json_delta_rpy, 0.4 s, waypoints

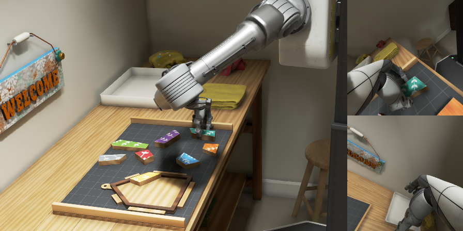R 587 61 500, 0 0 -100, 100 0 0, 104, tips 9 -10 133, 25 112 135, 7 113 135, -11 113 131. L 379 179 38, 0 0 -100, -7 100 0, 39, tips 14 -22 134, 26 -78 135, 7 -77 136, -11 -43 71. Camera -434 1804 890, 46 -80 -40, -88 -47 -6

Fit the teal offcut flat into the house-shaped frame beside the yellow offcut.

{"right": {"position": {"x": -0.1, "y": 0.0, "z": 0.0}, "rotation": {"roll": 0.0, "pitch": -0.1, "yaw": 0.0}}, "left": {"position": {"x": -0.1, "y": 0.0, "z": 0.0}, "rotation": {"roll": -0.2, "pitch": 0.0, "yaw": 0.4}, "grip": 0.22, "thumb": {"thumb_x": 0.3, "thumb_y": -7.5, "thumb_z": -1.4}, "index": {"index_x": 0.1, "index_y": 3.3, "index_z": -0.3}, "middle": {"middle_x": 0.0, "middle_y": 4.9, "middle_z": -1.3}, "ring": {"ring_x": 0.0, "ring_y": 0.0, "ring_z": -2.0}}}
